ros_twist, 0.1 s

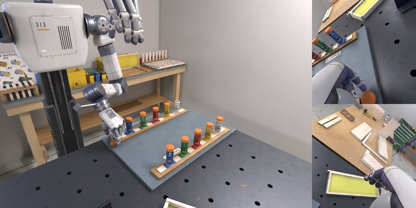R 633 30 1337, 0 0 -100, 100 0 0, 96, tips 15 -12 123, 21 106 124, 4 106 125, -13 107 122, -28 104 102. L 425 70 893, 0 -1 -100, -97 -25 0, 19, tips 15 -23 125, 15 -71 126, 6 -43 74, -10 -40 66, -21 -40 59. Base. Camera 1039 -214 1378, -69 59 -43, 65 76 1

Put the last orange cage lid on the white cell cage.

right_twist: {linear: {x: 0.000, y: 0.000, z: 0.000}, angular: {x: 0.00, y: 0.00, z: 0.00}}
right_gripper: {position: 0.096}
right_thumb: {thumb_x: 0.000, thumb_y: 0.000, thumb_z: 0.000}
right_index: {index_x: 0.000, index_y: 0.000, index_z: 0.000}
right_middle: {middle_x: 0.000, middle_y: 0.000, middle_z: 0.000}
right_ring: {ring_x: 0.000, ring_y: 0.000, ring_z: 0.000}
right_little: {little_x: 0.000, little_y: 0.000, little_z: 0.000}
left_twist: {linear: {x: 0.000, y: 0.000, z: 0.000}, angular: {x: 0.00, y: 0.00, z: 0.00}}
left_gripper: {position: 0.012}
left_thumb: {thumb_x: 0.000, thumb_y: -0.015, thumb_z: 0.000}
left_index: {index_x: 0.000, index_y: 0.013, index_z: 0.000}
left_middle: {middle_x: 0.000, middle_y: 0.000, middle_z: 0.000}
left_ring: {ring_x: 0.000, ring_y: 0.000, ring_z: 0.000}
left_little: {little_x: 0.000, little_y: 0.000, little_z: 0.000}
cmd_vel: {linear: {x: 0.000, y: 0.000}, angular: {z: 0.00}}
